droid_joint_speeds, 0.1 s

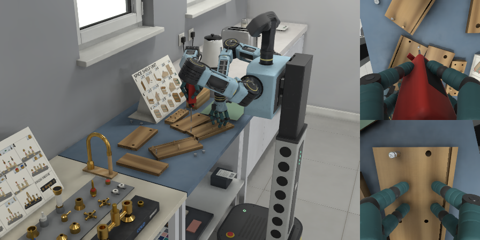R joints 99 19 -114 126 -96 68 131, 289 -23 851, 0 0 -100, -90 43 0, 30, tips 18 -23 131, 19 24 131, -19 24 131, -19 -24 131. L joints 126 42 -108 117 -64 84 70, 389 119 1049, 1 -2 -100, 100 0 1, 15, tips 21 16 129, 19 -15 129, -19 -16 129, -19 19 131. Torso joints 670. Base. Camera -466 1940 1869, 41 -81 -43, -89 -45 0

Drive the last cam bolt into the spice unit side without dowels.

[0.00, 0.00, 0.00, 0.00, 0.00, 0.00, 0.00, 0.72, 0.002, 0.003, -0.011, 0.000, 0.000, 0.000, 0.000, 0.000, 0.000, 0.000, 0.000, 0.000, 0.07, 0.32, 0.01, 0.33, -0.13, -0.12, 0.05, 1.00, 0.000, 0.000, 0.000, 0.000, 0.000, 0.000, 0.000, 0.000, 0.000, 0.000, 0.000, 0.000, 0.000, 0.000, 0.000, 0.00]
